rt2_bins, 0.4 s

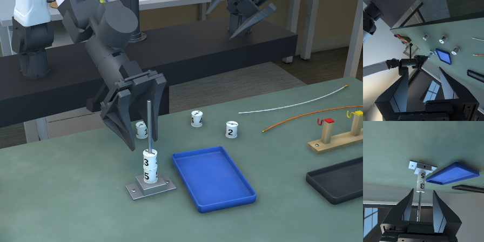R 465 -224 87, 77 13 -62, -15 99 1, 47. L 266 83 197, 34 -84 -43, 51 54 -67, 75. Camera 1138 -552 555, -74 45 -50, 51 86 1

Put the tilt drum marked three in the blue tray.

0 145 127 111 129 110 133 119 128 128 128 128 128 128 0
